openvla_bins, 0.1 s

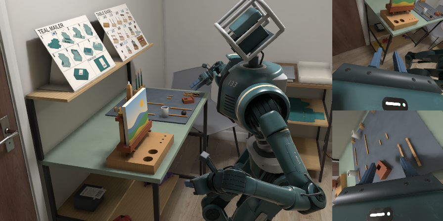R 177 -147 2248, -77 59 24, 40 14 91, 68. L 88 232 1151, -47 17 87, 83 -23 50, 32. Base. Camera 835, -3 -92 -39

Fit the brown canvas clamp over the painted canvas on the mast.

130 130 126 138 117 127 157 128 128 128 128 128 128 74 128 128 128
